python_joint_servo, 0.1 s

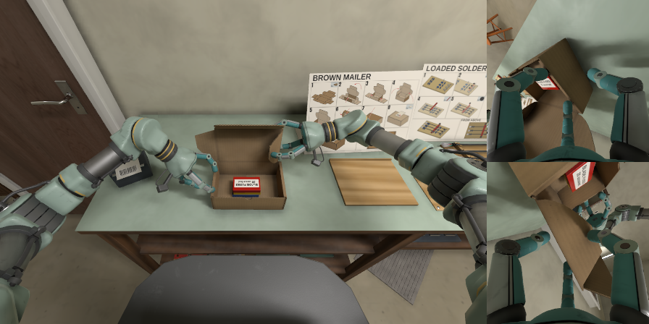R joints 67 39 -79 67 -50 71 39, 578 -98 1003, 0 95 -31, -49 27 83, 66, tips 0 -40 146, 37 21 147, -35 20 146. L joints 50 39 -52 99 -123 94 107, 490 115 927, -1 -57 -82, 1 82 -57, 71, tips 0 43 147, 37 -22 146, -38 -22 146. Torso joints 428. Base. Head 0 49. Camera 102 -1 1461, 66 0 -75, 0 -100 0
right.servo_j([1.164, 0.676, -1.380, 1.163, -0.867, 1.241, 0.678])
right.gripper.move(0.066)
right.move_thumb(0.000, -0.040, 0.146)
right.move_index(0.037, 0.021, 0.147)
right.move_middle(-0.035, 0.020, 0.146)
left.servo_j([0.867, 0.680, -0.903, 1.723, -2.146, 1.632, 1.873])
left.gripper.move(0.071)
left.move_thumb(0.000, 0.043, 0.147)
left.move_index(0.037, -0.022, 0.146)
left.move_middle(-0.038, -0.022, 0.146)
torso.move(0.428)
base.move(0.000, 0.000, 0.000)
head.move(0.001, 0.848)

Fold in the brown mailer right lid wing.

right.servo_j([1.164, 0.671, -1.380, 1.169, -0.867, 1.226, 0.690])
right.gripper.move(0.052)
right.move_thumb(0.000, -0.036, 0.145)
right.move_index(0.027, 0.016, 0.145)
right.move_middle(-0.027, 0.015, 0.144)
left.servo_j([0.861, 0.674, -0.922, 1.719, -2.175, 1.627, 1.881])
left.move_thumb(0.000, 0.042, 0.147)
left.move_index(0.041, -0.011, 0.146)
left.move_middle(-0.043, -0.016, 0.146)
